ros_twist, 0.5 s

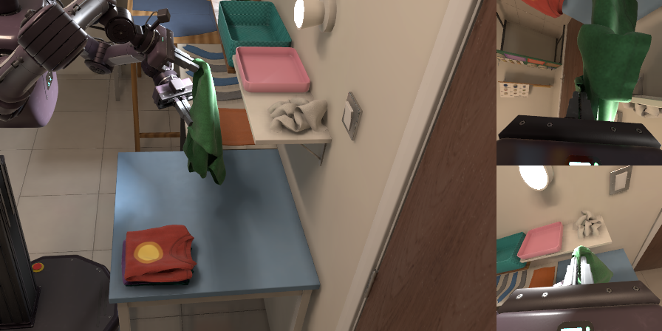R 500 -71 557, 83 11 -54, -1 -98 -20, 5. L 498 -77 392, 44 -82 -38, 88 47 0, 3. Base. Camera 410 -1249 1203, 17 76 -63, 99 -14 9

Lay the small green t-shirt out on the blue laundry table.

right_twist: {linear: {x: -0.015, y: -0.007, z: -0.017}, angular: {x: -0.14, y: 0.05, z: 0.12}}
right_gripper: {position: 0.007}
left_twist: {linear: {x: -0.016, y: 0.061, z: 0.007}, angular: {x: 0.15, y: 0.07, z: 0.04}}
left_gripper: {position: 0.002}
cmd_vel: {linear: {x: 0.000, y: 0.000}, angular: {z: 0.000}}
